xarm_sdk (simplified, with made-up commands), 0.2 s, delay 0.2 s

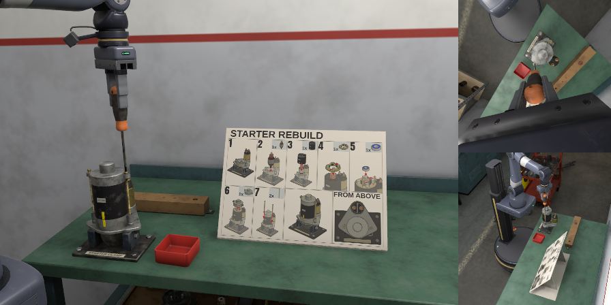R 415 -98 371, 0 0 -100, 45 89 0, 31. Camera -300 -674 495, 88 38 -27, 39 -92 -2
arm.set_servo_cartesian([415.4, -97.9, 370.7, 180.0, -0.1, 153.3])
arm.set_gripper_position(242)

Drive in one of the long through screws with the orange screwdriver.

arm.set_servo_cartesian([417.4, -95.4, 367.4, 180.6, 0.2, 97.4])
arm.set_gripper_position(174)
